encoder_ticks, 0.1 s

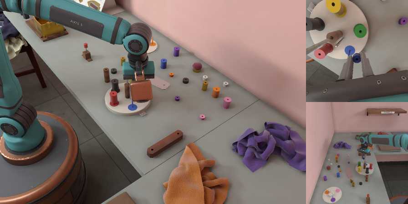R joints 44 -1 107 0 73 76, 474 -404 102, 1 -1 -100, 86 -51 1, 20. Base. Camera 28 -1089 817, 44 58 -69, 81 -58 3
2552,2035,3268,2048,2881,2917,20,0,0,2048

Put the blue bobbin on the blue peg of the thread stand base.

2564,2014,3309,2046,2865,2940,0,0,0,2048
